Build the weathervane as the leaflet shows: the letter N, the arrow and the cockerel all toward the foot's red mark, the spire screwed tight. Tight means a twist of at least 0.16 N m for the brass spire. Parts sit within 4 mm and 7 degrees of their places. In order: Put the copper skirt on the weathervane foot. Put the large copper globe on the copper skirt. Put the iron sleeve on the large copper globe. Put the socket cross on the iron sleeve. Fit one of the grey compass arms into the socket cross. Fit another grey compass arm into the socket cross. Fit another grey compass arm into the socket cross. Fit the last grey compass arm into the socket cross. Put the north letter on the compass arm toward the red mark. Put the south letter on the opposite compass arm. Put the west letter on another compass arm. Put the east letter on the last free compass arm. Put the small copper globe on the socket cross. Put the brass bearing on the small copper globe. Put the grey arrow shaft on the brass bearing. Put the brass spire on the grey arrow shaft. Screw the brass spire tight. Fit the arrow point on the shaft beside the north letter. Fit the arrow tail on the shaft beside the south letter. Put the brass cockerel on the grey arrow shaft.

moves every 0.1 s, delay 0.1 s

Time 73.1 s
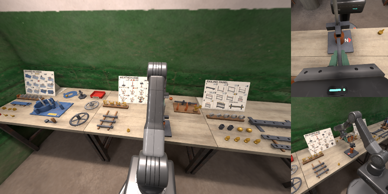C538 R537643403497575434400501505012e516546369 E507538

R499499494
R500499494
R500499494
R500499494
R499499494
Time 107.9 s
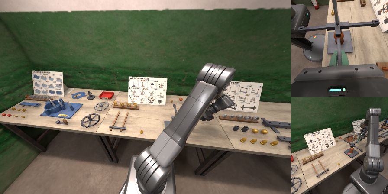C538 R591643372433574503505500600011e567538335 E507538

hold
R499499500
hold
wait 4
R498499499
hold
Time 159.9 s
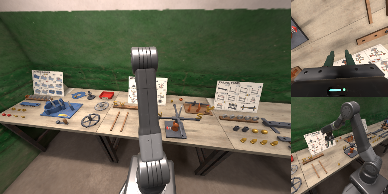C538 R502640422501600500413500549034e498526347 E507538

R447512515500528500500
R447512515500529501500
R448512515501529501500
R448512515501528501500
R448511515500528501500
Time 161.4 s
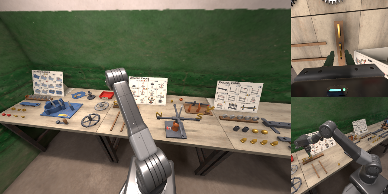C538 R439655440500600500512500599034e465553362 E507538

R501499500
hold
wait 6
R502499498
hold
hold
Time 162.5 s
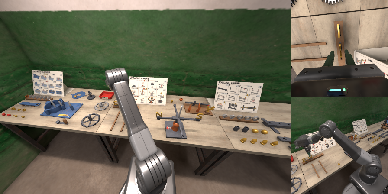C538 R439655440500600500512500599034e465553362 E507538

R501499499
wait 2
R501501499
R501504499
R502510500
R502514500
R502518500
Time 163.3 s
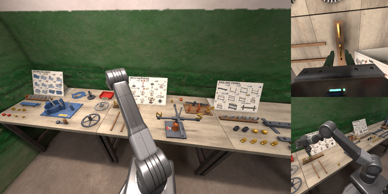C538 R440657440500600500512500599034e465554363 E507538

R502520500
R502521500
R501518500500500500500
R501512500
R501506499
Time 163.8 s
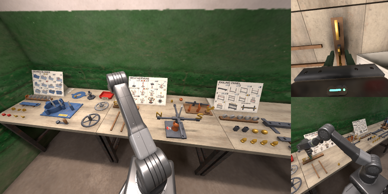C538 R440669441500600500512500599034e463559367 E507538

R501502499
hold
R501499499500500500466
hold
hold
hold
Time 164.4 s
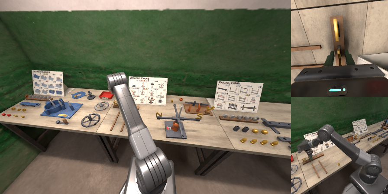C538 R441671441500600500512500599034e463561367 E507538

hold
hold
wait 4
R500496499
R500493499
R501487499
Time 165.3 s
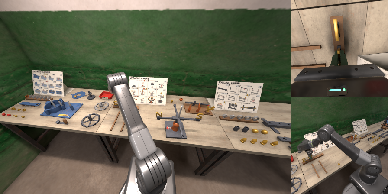C538 R440670441500600500512500599006e463560367 E507538

R501483499
R502478499
R503476497500498500500
R510475489500492500500
R517476479500486500500
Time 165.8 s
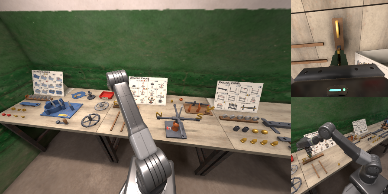C538 R441661441500600500511500599006e465555364 E507538

R526475470500480500500
R532475463500475500500
R535475460500473500500
R536475460499473500500
R536476460499473500500
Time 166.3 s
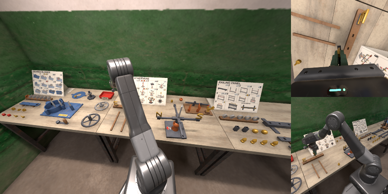C538 R455648424500600501471499596006e475535351 E507538

R535476460499472499500
R535476460500472499500
R535475459500472500500
R536475459499472500500
R536476460499473499500
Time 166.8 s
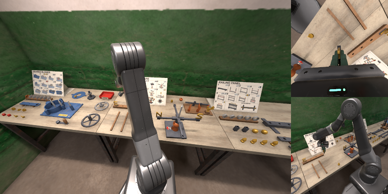C538 R472637405500600500430500572006e488518332 E507538

R535477461500473499500
R536477461500474500500
R538481462499477500500
R540485464499480499500
R542491466499484499500
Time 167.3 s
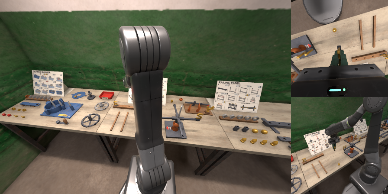C538 R492624384500600501404499529006e501508309 E507538

R544495468500489500500
R547501471500494500500
R550505473500497499500
R551508474
R551509474499500499500
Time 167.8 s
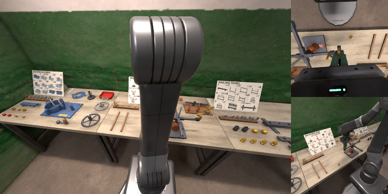C538 R519622365499600500400499506006e508506293 E507538

R551509475
R551509476
R548509476
R545509477
R539507481
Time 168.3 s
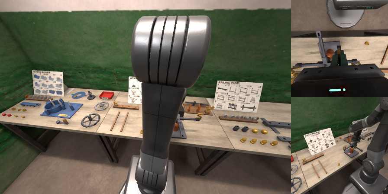C538 R546627351499600500400499505006e511506293 E507538

R532506485
R524504490
R517502493
R509501496
R504501498
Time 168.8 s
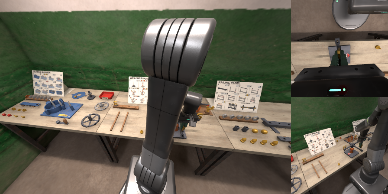C538 R561630343500600500400500505006e515506297 E507538

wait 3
R500499500
hold
R499500501
hold
hold
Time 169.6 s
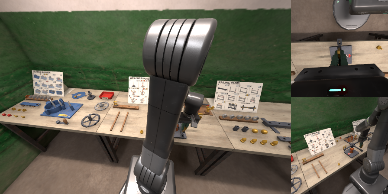C538 R562631343500600500400500506006e516506298 E507538

hold
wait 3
R499499497501500500500
R499500493
R498501488501500500500
R498503485502500500500
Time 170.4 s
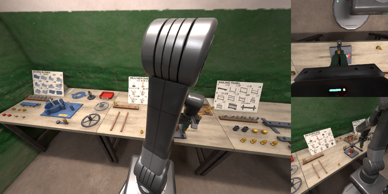C538 R562631341500600501400500506006e515506296 E507538

R498503487
R499503492
hold
hold
hold
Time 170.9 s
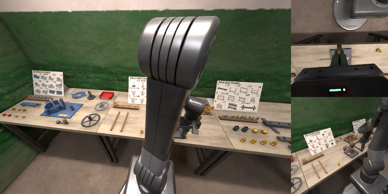C538 R561633336500600502400500506006e514506294 E507538

hold
R500500500
R500502500
R499503500
R499503500
R500504500
R500505500
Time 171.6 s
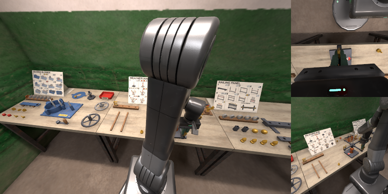C538 R561634337500600502400500506006e515506295 E507538

R499504500
R499504500
R500505500
R500505500
R499503500
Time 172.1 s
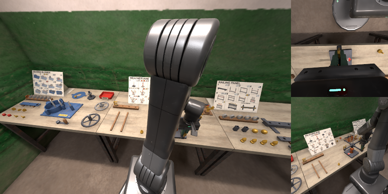C538 R562637337500600502400500506006e517506298 E507538

R499502500
hold
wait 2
R500500500500500500518
hold
hold
